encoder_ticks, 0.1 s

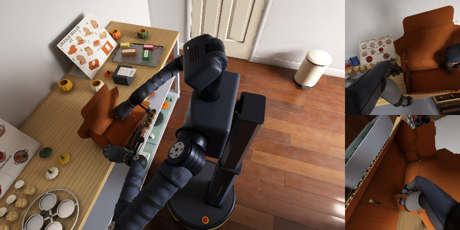R joints 49 40 -76 105 25 -46 0, 554 -97 881, 49 -20 -85, 40 92 1, 0, tips 15 42 123, 21 54 127, 4 52 123, -12 48 121, -27 48 109. L joints 51 57 -98 129 -25 -61 127, 465 131 928, 43 -43 -79, -90 -18 -39, 75, tips 15 -4 124, 21 -92 125, 4 -94 125, -12 -96 122, -28 -96 106. Torso joints 759. Base. Camera -7 539 1951, 20 -55 -81, -95 -30 -3
2607,2508,1183,3245,2336,1526,2044,0,15,42,123,21,54,127,4,52,123,-12,48,121,-27,48,109,2627,2702,937,3510,1761,1358,3488,75,15,-4,124,21,-92,125,4,-94,125,-12,-96,122,-28,-96,106,759,0,0,2048

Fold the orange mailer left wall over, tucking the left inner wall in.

2604,2505,1176,3226,2346,1537,2039,0,21,80,101,19,28,113,5,43,119,-12,44,119,-27,48,109,2629,2692,943,3498,1766,1356,3485,58,15,-10,124,21,-81,125,4,-82,125,-12,-85,122,-27,-87,109,758,0,0,2048
